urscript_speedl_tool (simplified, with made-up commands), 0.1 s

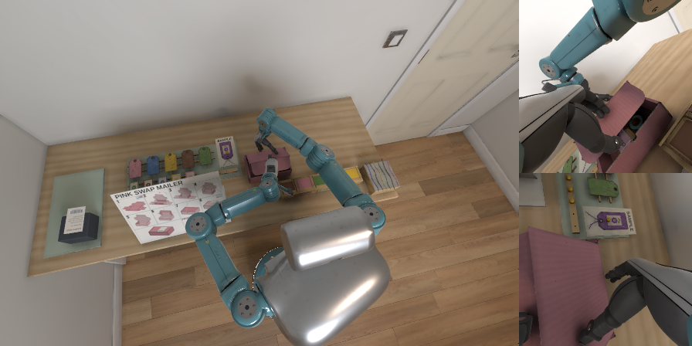R 67 1051 598, 47 80 -38, -62 60 50, 96, tips 15 -13 122, 21 104 125, 4 106 125. L 79 997 469, 1 95 31, -3 31 -95, 50, tips 15 -15 124, 21 -79 125, 4 -80 125. Base. Camera 1151, 2 91 41, 100 -2 0

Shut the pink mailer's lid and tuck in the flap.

right: speedl(in_tool([0.009, -0.004, 0.001, 0.03, -0.02, -0.01]), a=5)
right: rq_move(0)
right: set_thumb([0.000, 0.000, 0.000])
right: set_index([0.000, 0.000, 0.000])
right: set_middle([0.000, 0.000, 0.000])
left: speedl(in_tool([0.036, 0.135, 0.000, 0.00, 0.00, 0.00]), a=5)
left: rq_move(120)
left: set_thumb([0.000, 0.000, 0.000])
left: set_index([0.000, 0.000, 0.000])
left: set_middle([0.000, 0.000, 0.000])
set_base([0.000, 0.000, 0.00])
